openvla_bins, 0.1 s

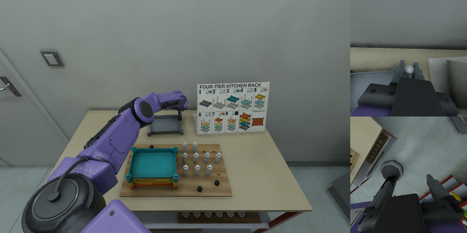R 556 259 104, 0 72 69, 79 42 -44, 94. L 33 -51 999, 10 19 98, 99 11 -12, 25. Base. Head 38 44. Camera 734, 0 -72 -69

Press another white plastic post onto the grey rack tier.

128 128 128 128 128 128 255 128 128 128 128 128 128 0 128 128 128 128 128
